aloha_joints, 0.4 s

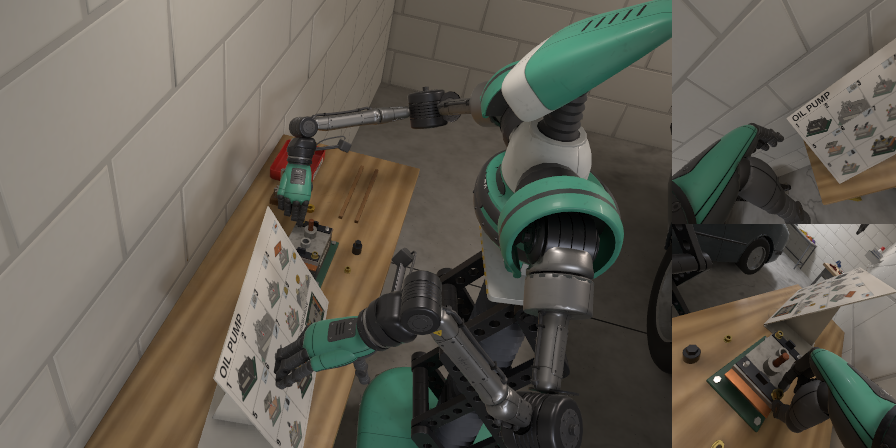R joints 46 41 -50 83 90 -75 -66, 473 -144 85, 0 0 -100, -4 100 0, 7, tips 15 30 123, 16 60 125, 6 44 70, -10 40 62, -21 40 56. L joints 2 57 41 118 66 -101 4, 373 466 342, 0 0 -100, -100 0 0, 96, tips 15 12 123, 21 -106 124, 4 -106 125, -13 -107 122, -28 -104 102. Torso joints 369. Base. Camera 390 1023 1132, 0 -74 -67, -99 -9 11
[0.030, 0.989, 0.717, 2.053, 1.156, -1.767, 0.068, 1.00, 0.015, 0.012, 0.123, 0.021, -0.106, 0.124, 0.004, -0.106, 0.125, -0.013, -0.107, 0.122, -0.028, -0.104, 0.102, 0.800, 0.707, -0.879, 1.455, 1.572, -1.305, -1.146, 0.07, 0.015, 0.030, 0.123, 0.016, 0.060, 0.125, 0.006, 0.044, 0.070, -0.010, 0.040, 0.062, -0.021, 0.040, 0.056, 0.369, 0.000, 0.000, 0.000]

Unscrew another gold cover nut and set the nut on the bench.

[0.031, 0.989, 0.715, 2.051, 1.156, -1.765, 0.067, 1.00, 0.015, 0.012, 0.123, 0.021, -0.106, 0.124, 0.004, -0.106, 0.125, -0.013, -0.107, 0.122, -0.028, -0.104, 0.102, 0.633, 0.868, -0.849, 1.804, 1.118, -0.972, -0.184, 0.09, 0.015, 0.030, 0.124, 0.015, 0.064, 0.126, 0.006, 0.044, 0.073, -0.010, 0.040, 0.065, -0.021, 0.040, 0.058, 0.369, 0.000, 0.000, 0.000]
